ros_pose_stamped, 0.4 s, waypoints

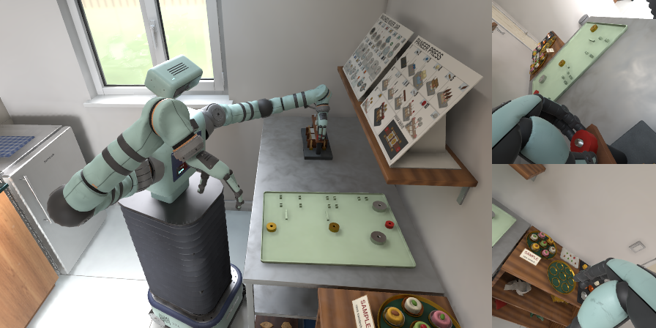R 455 -325 437, 0 0 -100, 100 0 0, 81, tips 13 -10 103, 18 89 104, 3 90 105. L 470 562 123, 0 0 -100, -45 89 0, 22, tips 15 -20 104, 20 -55 105, 6 -54 105. Base. Camera 749 -751 874, -39 73 -57, 90 44 -4
right_pose: {position: {x: 0.4547, y: -0.3255, z: 0.4373}, orientation: {x: -0.707, y: -0.707, z: 0.002, w: 0.001}}
right_gripper: {position: 0.0806}
right_thumb: {thumb_x: 0.0126, thumb_y: -0.0104, thumb_z: 0.1033}
right_index: {index_x: 0.0178, index_y: 0.0890, index_z: 0.1043}
right_middle: {middle_x: 0.0034, middle_y: 0.0896, middle_z: 0.1053}
left_pose: {position: {x: 0.4703, y: 0.5621, z: 0.1228}, orientation: {x: -0.234, y: 0.972, z: -0.002, w: 0.002}}
left_gripper: {position: 0.0221}
left_thumb: {thumb_x: 0.0146, thumb_y: -0.0200, thumb_z: 0.1043}
left_index: {index_x: 0.0203, index_y: -0.0549, index_z: 0.1055}
left_middle: {middle_x: 0.0056, middle_y: -0.0544, middle_z: 0.1051}
base: {forward: 0.0000, left: 0.0000, turn_left: 0.000}

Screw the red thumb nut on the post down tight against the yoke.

right_pose: {position: {x: 0.4558, y: -0.3257, z: 0.4369}, orientation: {x: -0.707, y: -0.707, z: 0.002, w: 0.001}}
left_pose: {position: {x: 0.4709, y: 0.5620, z: 0.1229}, orientation: {x: -0.148, y: 0.989, z: -0.002, w: 0.001}}
left_gripper: {position: 0.0071}
left_thumb: {thumb_x: 0.0087, thumb_y: -0.0424, thumb_z: 0.0968}
left_index: {index_x: 0.0182, index_y: -0.0419, index_z: 0.1015}
left_middle: {middle_x: 0.0056, middle_y: -0.0445, middle_z: 0.1011}
base: {forward: -0.0001, left: -0.0001, turn_left: 0.000}
